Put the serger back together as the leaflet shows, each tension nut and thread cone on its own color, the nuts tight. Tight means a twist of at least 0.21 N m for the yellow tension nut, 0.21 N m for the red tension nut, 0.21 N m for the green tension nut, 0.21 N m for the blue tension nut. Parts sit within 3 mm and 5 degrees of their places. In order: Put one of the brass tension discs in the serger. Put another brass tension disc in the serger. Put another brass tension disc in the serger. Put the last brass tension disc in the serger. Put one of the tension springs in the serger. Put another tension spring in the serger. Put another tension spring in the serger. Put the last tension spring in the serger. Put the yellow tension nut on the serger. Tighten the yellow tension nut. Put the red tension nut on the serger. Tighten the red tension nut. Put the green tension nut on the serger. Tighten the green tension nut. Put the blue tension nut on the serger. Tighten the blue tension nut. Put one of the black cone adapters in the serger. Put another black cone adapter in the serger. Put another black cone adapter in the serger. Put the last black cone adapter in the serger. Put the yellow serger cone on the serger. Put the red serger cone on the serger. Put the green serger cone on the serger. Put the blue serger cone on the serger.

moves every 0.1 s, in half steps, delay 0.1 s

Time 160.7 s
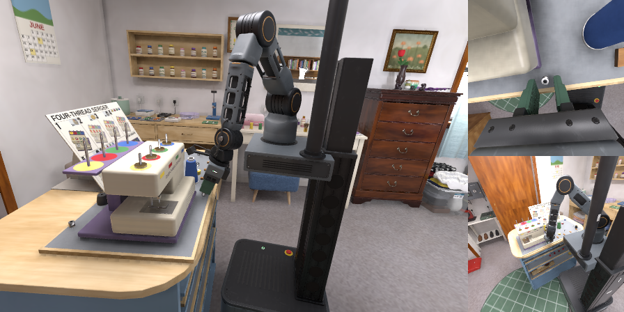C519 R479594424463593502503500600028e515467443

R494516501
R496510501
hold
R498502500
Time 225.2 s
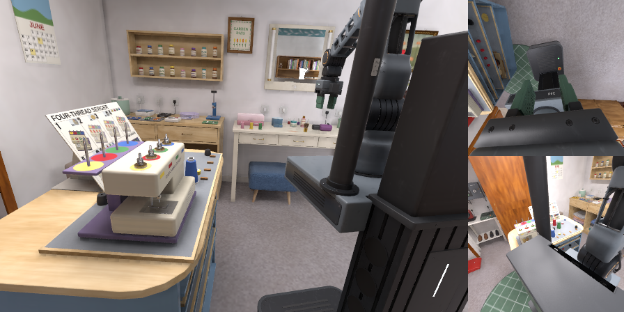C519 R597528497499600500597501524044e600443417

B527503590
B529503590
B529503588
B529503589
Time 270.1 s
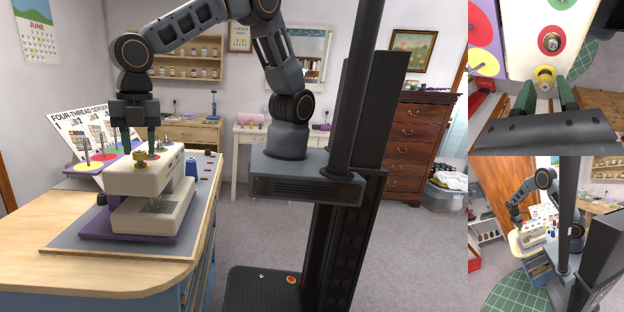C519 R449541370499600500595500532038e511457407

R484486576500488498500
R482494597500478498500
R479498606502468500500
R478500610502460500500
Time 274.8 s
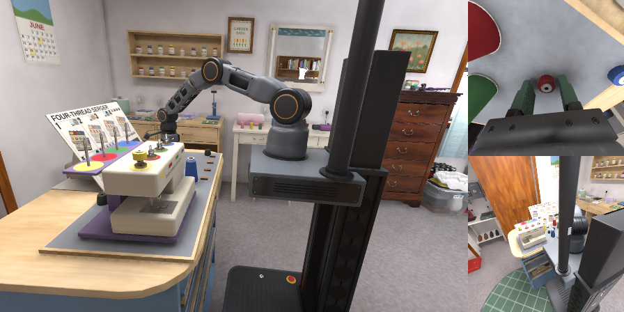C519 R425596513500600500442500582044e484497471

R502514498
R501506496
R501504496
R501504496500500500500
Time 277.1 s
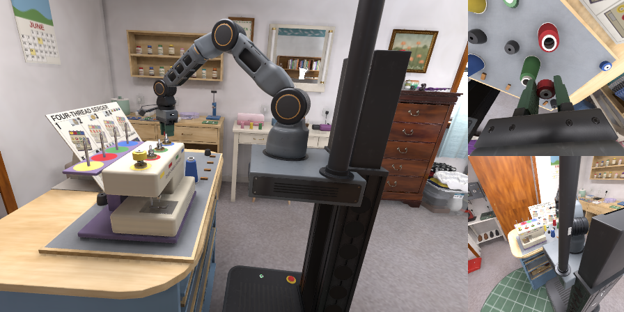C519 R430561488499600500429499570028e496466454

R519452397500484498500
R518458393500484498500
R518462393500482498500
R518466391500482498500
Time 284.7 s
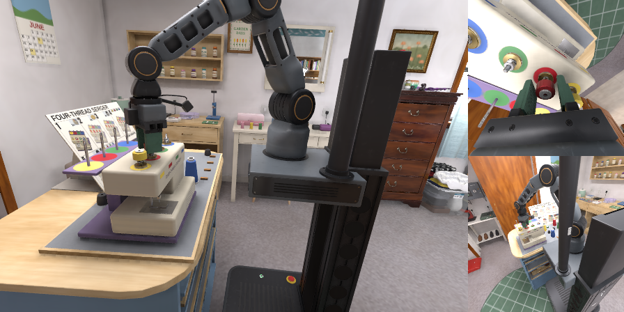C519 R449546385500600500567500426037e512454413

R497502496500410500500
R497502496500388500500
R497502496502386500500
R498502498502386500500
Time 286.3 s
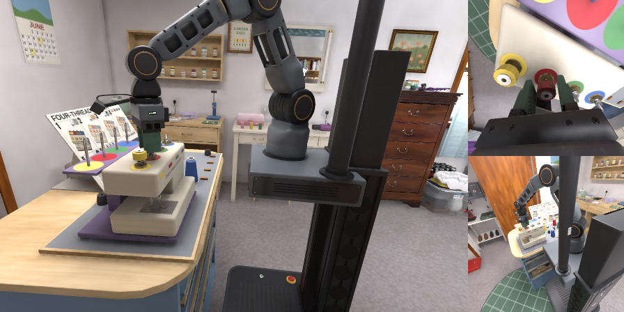C519 R449546385500600500435500576037e512454413

R498504498502386500500
R497504496500386500500
R497502496500388498500
R497502496500386498500
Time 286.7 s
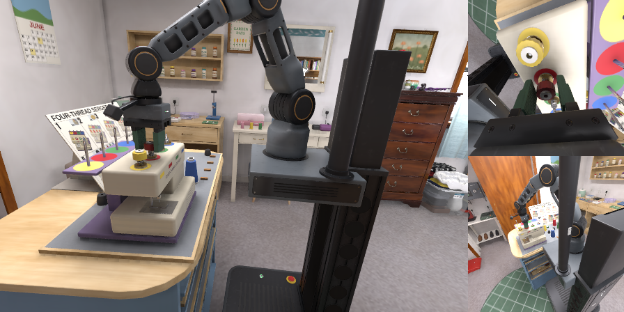C519 R450546385500600500400500493037e512454413

R497502496500386500500
R498502498500386500500
R500502498500386500500
R497502496500388500500
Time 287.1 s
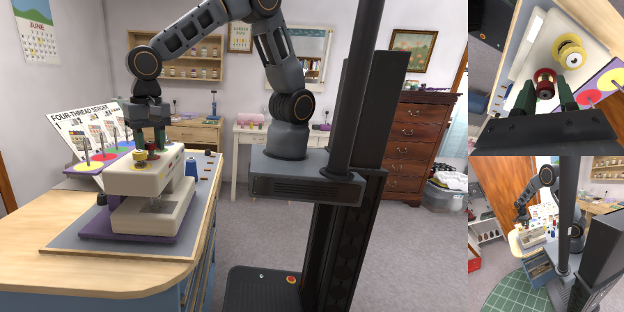C519 R450546385500600500438500422037e512454413

R497502496500388500500
R497502496500386500500
R500502498500392500479
R498502498500426500500
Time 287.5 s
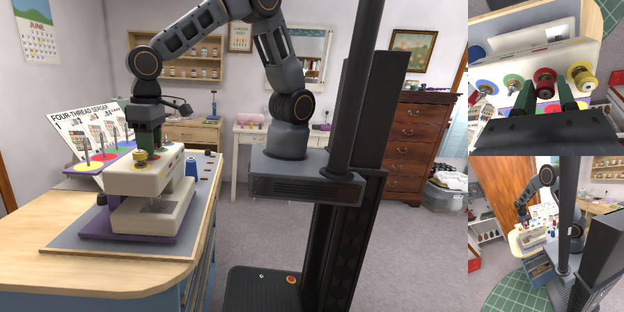C519 R450546385500600500513500401037e512454413

R497502496500472500500
R497504496500536500500
R497504496500586500500
R499504496500610498500
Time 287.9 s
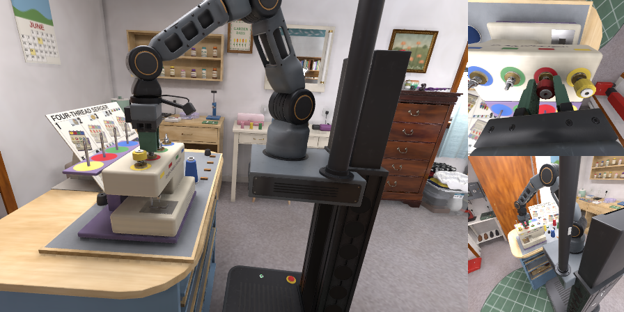C519 R449545385499600500508500400027e512454413

R499504496500616500500
R499504496500614500500
R499504496500614500500
R499504494500614500500
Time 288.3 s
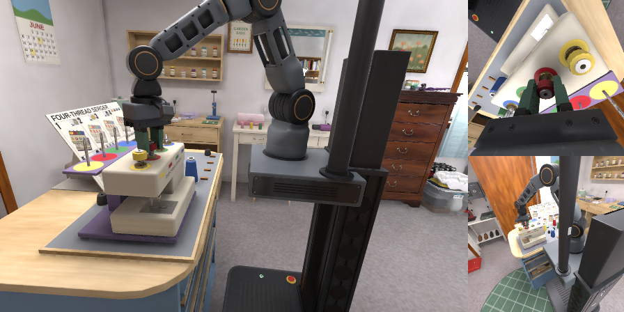C519 R450546385499600500432500427027e512454413

R497504494500614500500
R497504494500614500500
R497504494500614500500
R497504494500616500500
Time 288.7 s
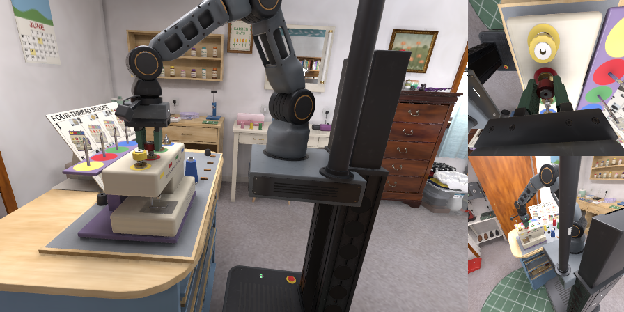C519 R450546385500600500401500511027e512454413

R497504494500614500500
R497504494500614500500
R497504494500614500500
R497504494500614500500
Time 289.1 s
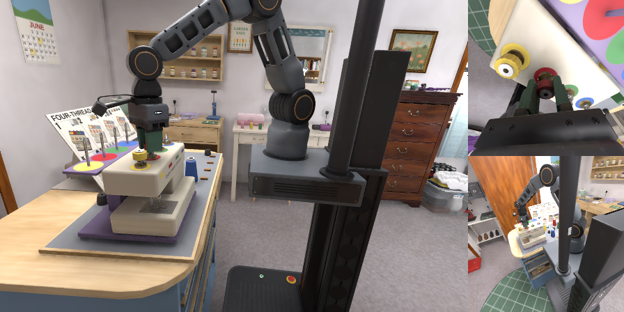C519 R450546385500600500441500581027e512454413

R497504494500616500500
R497504494500614500500
R495504495500612500500
R495504495500614500500
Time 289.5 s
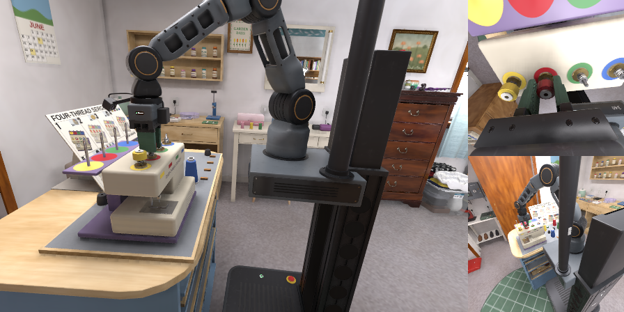C519 R450546385500600500510500600027e512454413

R495504497500614500500
R495504497500614500500
R497504496502614500500
R497504496502614500500
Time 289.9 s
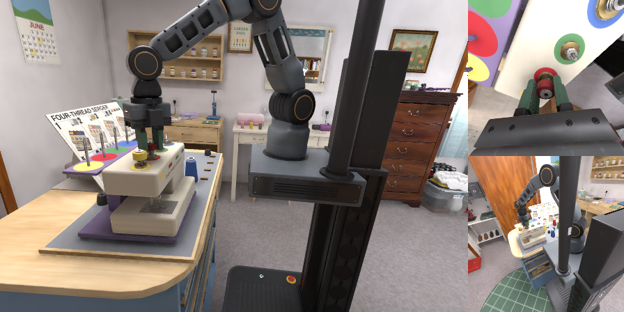C519 R450546385500600500586500551027e512454413

R497504496502614500500
R497504496502614500500
R497504496502614500500
R497504496502614500500
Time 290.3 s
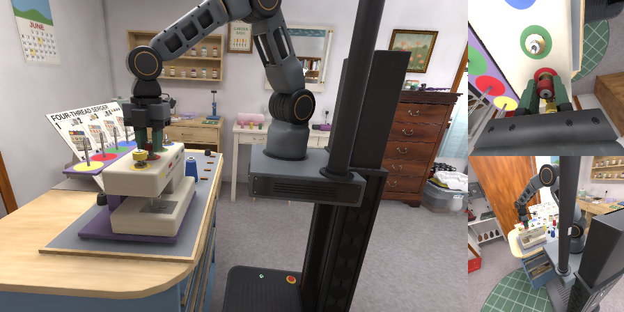C519 R450546385500600500598500482027e512454413

R497504496502608500510
R497504496502572500500
R497504496500534500500
hold
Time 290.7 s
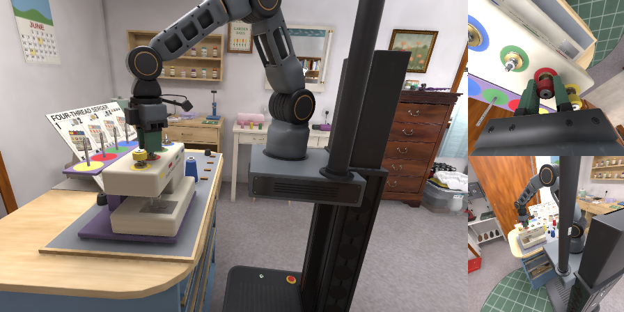C519 R450546385500600500568500427031e512454413

hold
R498500498502500500500
hold
hold
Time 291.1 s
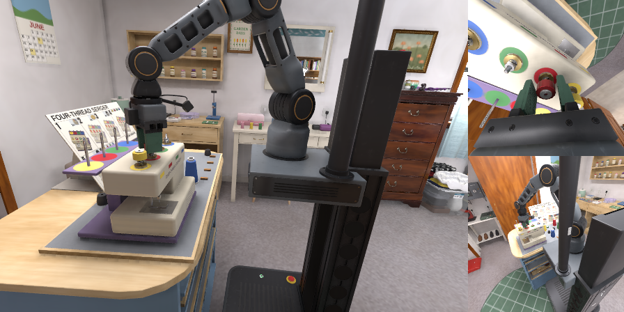C519 R449546385500600500566500425037e512454413

hold
R499504496500454500500
R499504496500408500500
R497502496500386498500
R497502496500386498500
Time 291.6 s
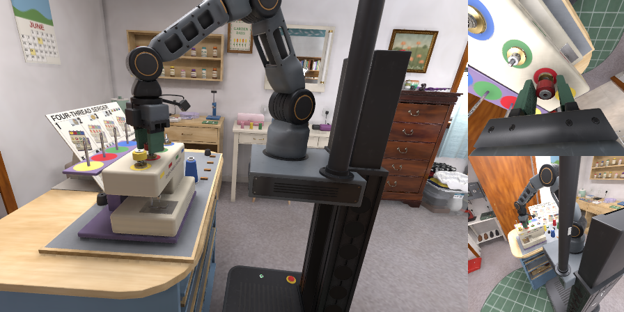C519 R450546385499600500586500450037e512454413

R498502498500386500500
R498502498500386500500
R497502496500386500500
R497504496500386500500
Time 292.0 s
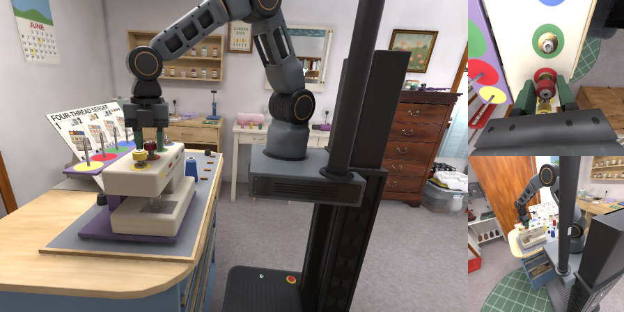C519 R450546385500600500592500540037e512454413

R497504496500386500500
R498502498500386500500
R498502498502384498500
R497502496502386498500
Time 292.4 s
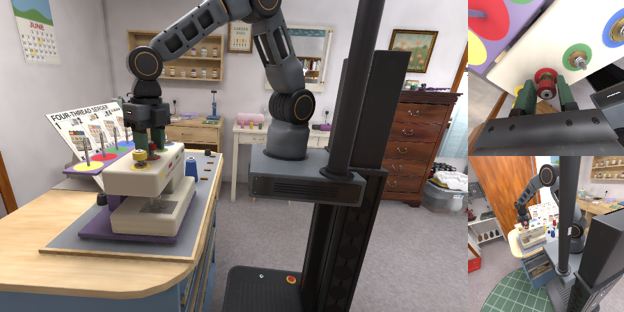C519 R450546385500600500533500595037e512454413

R497502496500386500500
R499502496500386500500
R500502498500386500500
R497504496500386500500
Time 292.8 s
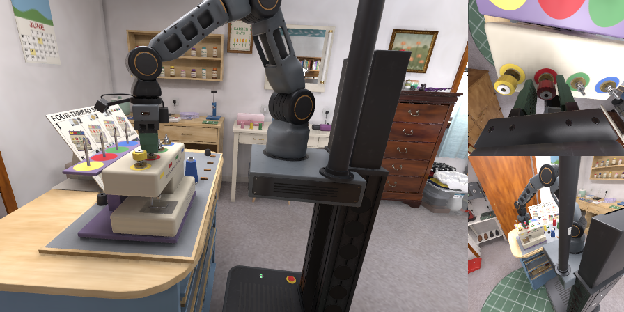C519 R450546385500600500461500592037e512454413

R497504496500386500500
R498502498500384500500
R498502498500386500500
R497502496502386500500
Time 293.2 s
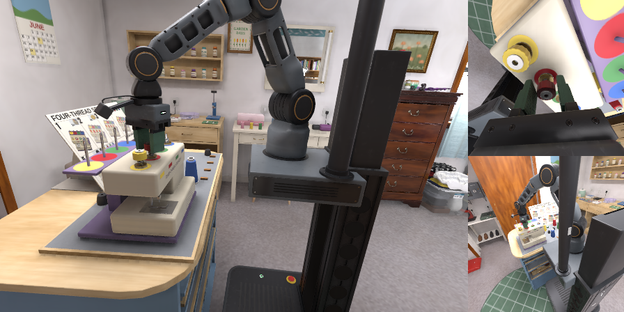C519 R450546385500600500406500533037e512454413

R497502496502386500500
R497502496500386498500
R498502498500386498500
R498504498500386500500
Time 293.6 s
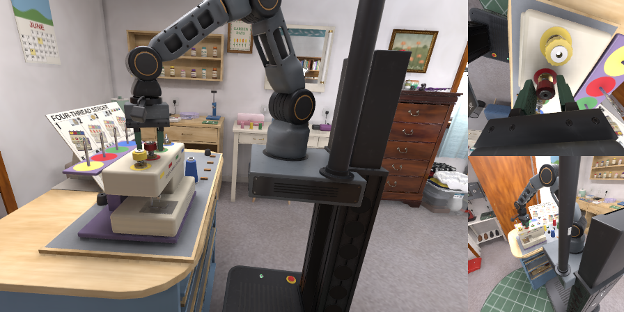C519 R450546385500600500417500444037e512454413

R499504496500386500500
R499502496500386500500
R497502496500386500500
R497502496500392500479
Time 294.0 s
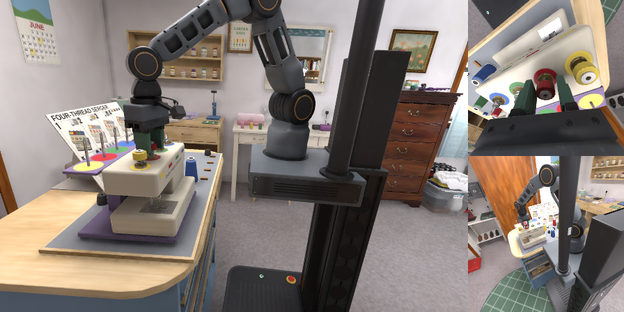C519 R450546385500600500485500401037e512454413

R497502496500428500500
R498502498500474500500
R498502498500536500500
R499502496500586500500
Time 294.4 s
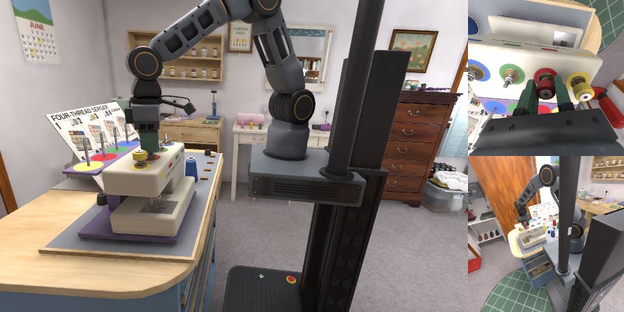C519 R450546385500600500527500404029e512454413

R499502496500610500500
R499502496500614500500
R499502496500614500500
R499502496500614500500
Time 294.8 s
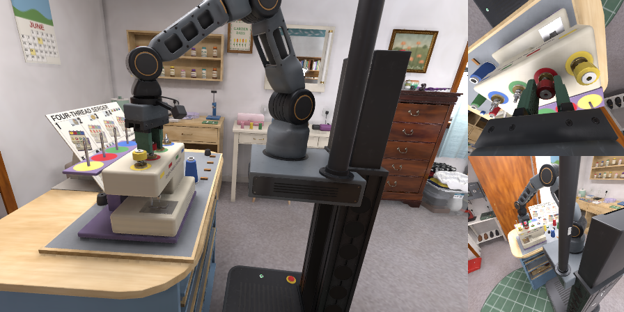C519 R450546385500600500458500409029e512454413

R497502496500614500500
R497502494500614500500
R497502494500612500500
R497502494500614500500
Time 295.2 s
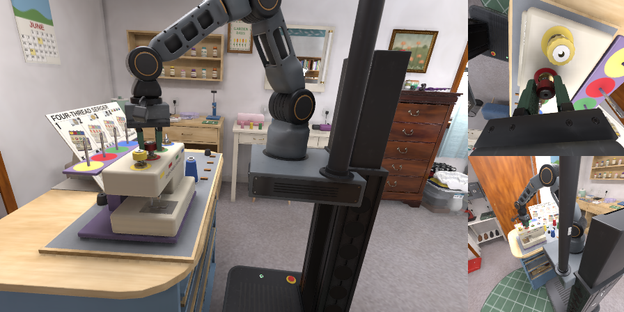C519 R450546385500600500402500480029e512454413

R497502494500614500500
R497502494500614500500
R497502494500612500500
R497502494500614500500
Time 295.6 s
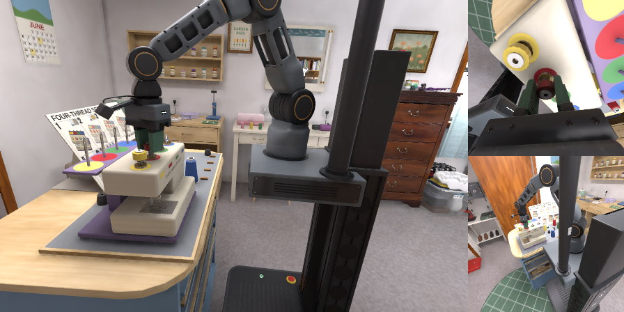C519 R450546385500600500419500558029e512454413

R497502494500616500500
R497502494500614500500
R497502494502612500500
R497502496502612500500
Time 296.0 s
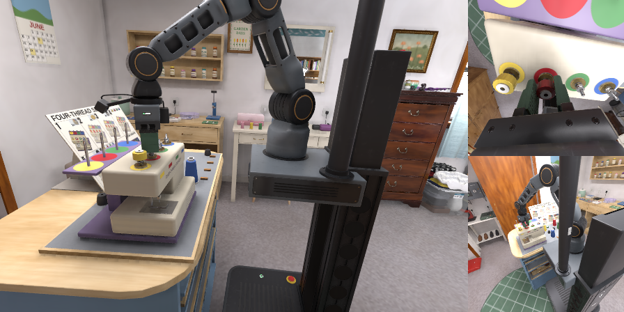C519 R450546385500600500479500598029e512454413

R497502496502614500500
R497502496500616500500
R497502496502614500500
R497502496502614500500
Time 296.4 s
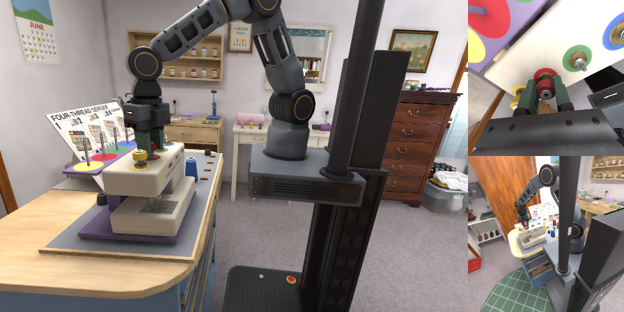C519 R450546385500600500565500576029e512454413

R497502496502614500500
R497502496502614500500
R497502496502614500500
R497502496502614500500
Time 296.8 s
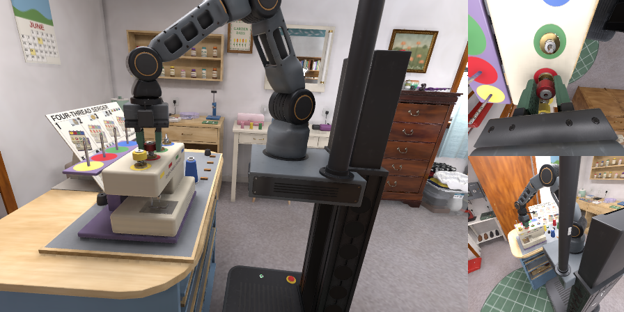C519 R450546385500600500599500514029e512454413

R497502496502614500500
R497502496502608500510
R497502496500574500508
R497502496500534500500
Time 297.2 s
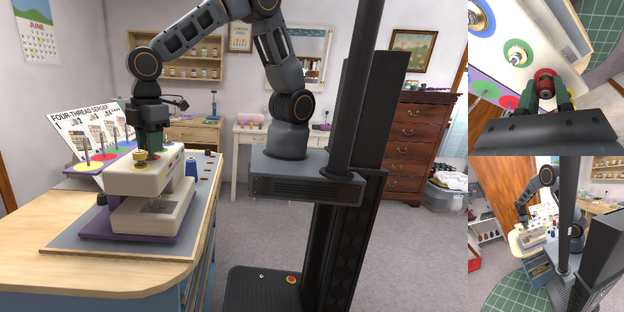C519 R450546385500600500573500432029e512454413

hold
hold
hold
hold
hold
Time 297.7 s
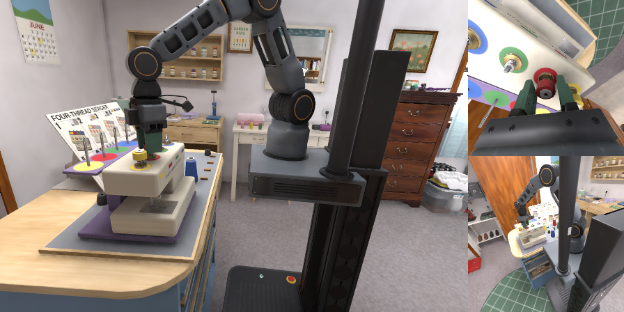C519 R450546385500600500567500426037e512454413

R499502496500454500500
R499502496500408500500
R498502498500388500500
R498504498500388500500
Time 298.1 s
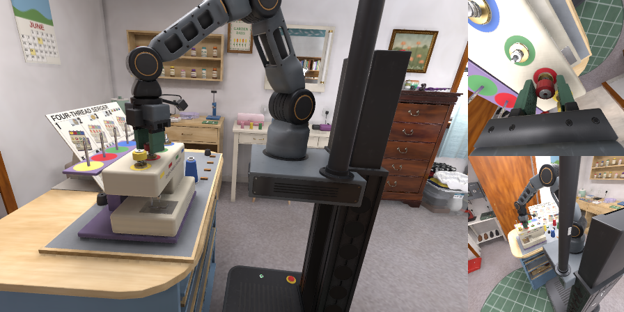C519 R450546385500600500595500470037e512454413

R497504496500386500500
R497502496500386500500
R497502496502386500500
R498502498502386500500
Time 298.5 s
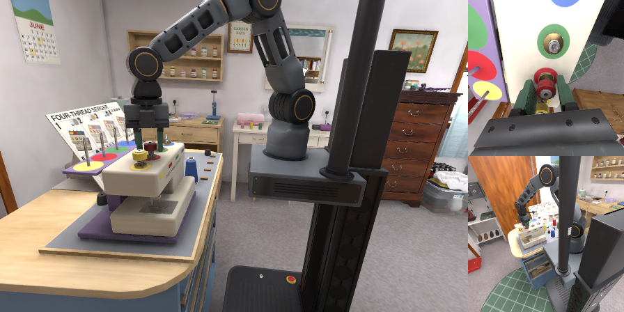C519 R450546385500600500591501541037e512454413

R497502496500386498500
R497502496500386498500
R498502498500386500500
R500504498500386500500
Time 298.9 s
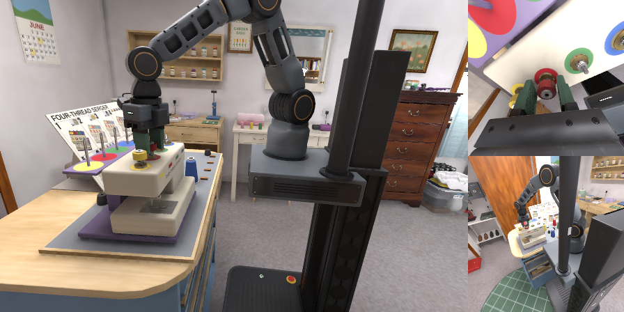C519 R449546385500600500532500595037e512454413

R497502496500386500500
R497502496500386500500
R497502496502386500500
R500502498502388500500
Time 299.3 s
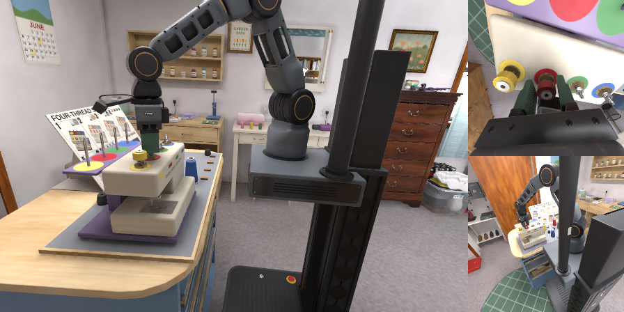C519 R450546385499600500443500582037e512454413

R497502496500388498500
R497504496500386498500
R497504496500384500500
R497502496500386500500
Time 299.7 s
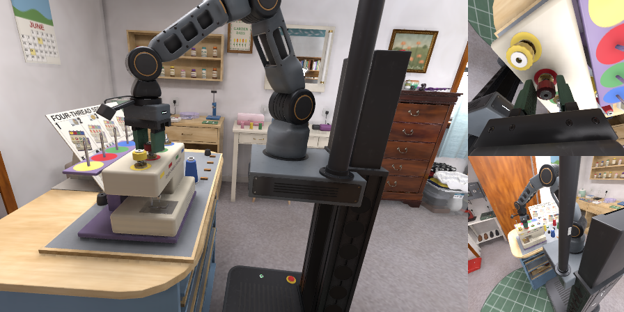C519 R450546385500600500401500513037e512454413

R498502498500388500500
R498502498500386500500
R497502496500386500500
R497502496500386500500
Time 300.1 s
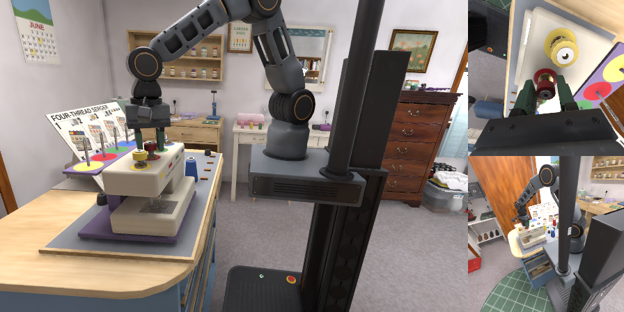C519 R450546385500600500417500444037e512454413

R499504496500386500500
R500502498500386500500
R497502496500386500500
R497502496502394500479
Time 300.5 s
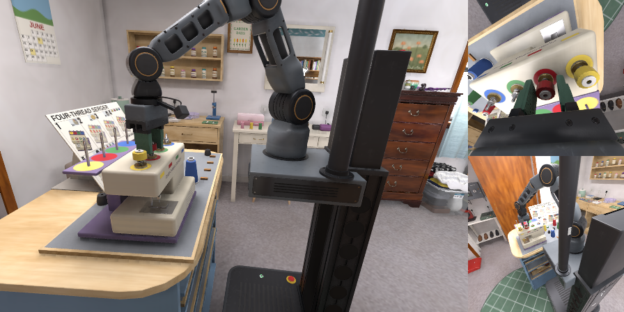C519 R450546385500600500485500401037e512454413

R497502496502428500500
R498502498500474500500
R498502498500536500500
R498504498500586500500
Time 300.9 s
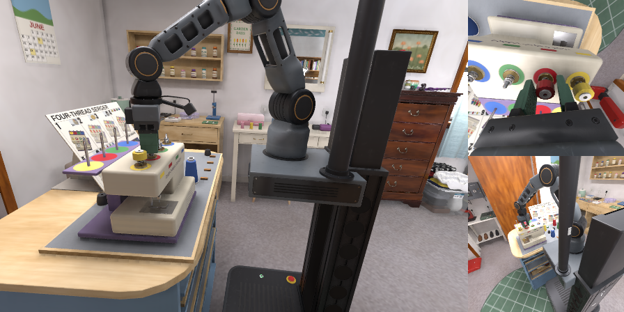C519 R450546385500600500516500401037e512454413

R497504496500608500500
R497502496500612500500
R497502496500614500500
R497502496500614500500
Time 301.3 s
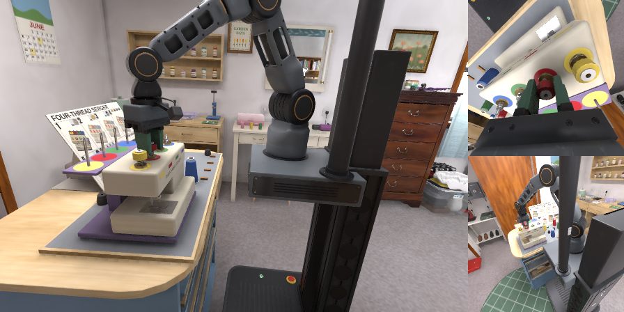C519 R450546385500600500449500414028e512454413

R497502496500614500500
R497502496500614500500
R497502496500614500500
R497502496500614500500
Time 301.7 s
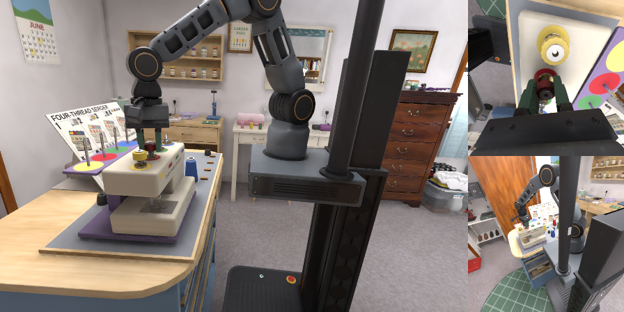C519 R450546385500600500400500490027e512454413

R497502496500614500500
R497502496500614500500
R497502496500614500500
R497502496500616500500
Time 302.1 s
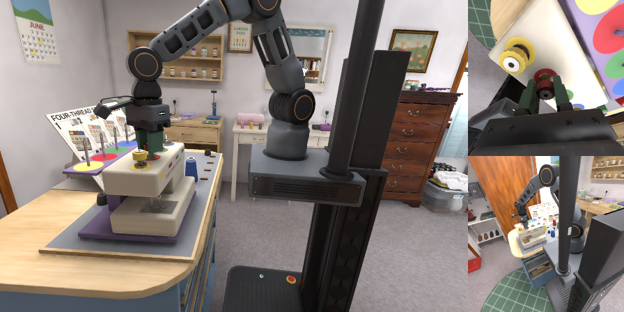C519 R450546385500600500426500567027e512454413

R497502496500614500500
R497502496502612500500
R497502496502612500500
R497502496500614500500
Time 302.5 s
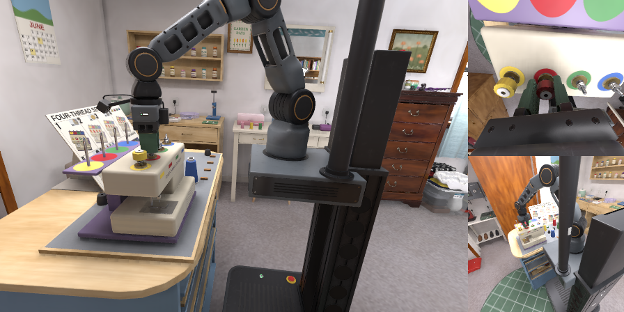C519 R450546385500600500488500599027e512454413

R497502496500614500500
R497502496502614500500
R497502496502614500500
R497502496500614500500
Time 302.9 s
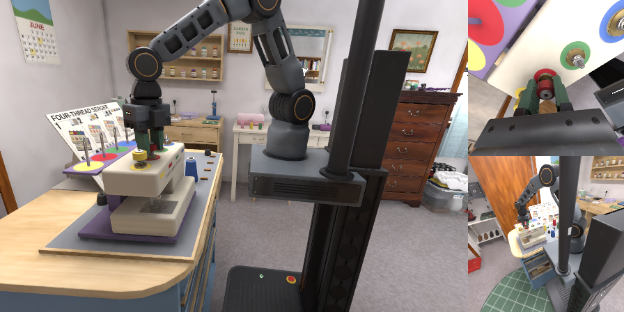C519 R450546385500600500573500568027e512454413

R497502496500614500500
R497502496502614500500
R497502496502614500500
R497502496500614500500
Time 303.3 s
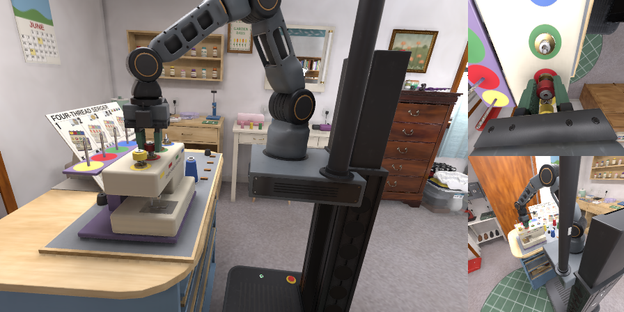C519 R450546385500600500600500492027e512454413

R497502496500614500500
R497502496500608500510
R497502496500574500500
R497502496500534500500
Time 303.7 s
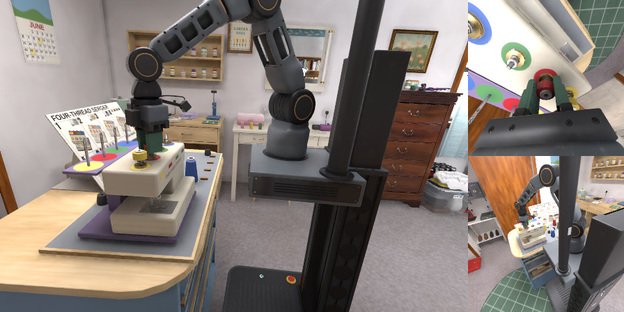C519 R450546385500600500570500429028e512454413

R497502496500510500500
hold
hold
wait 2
R499502496502454500500
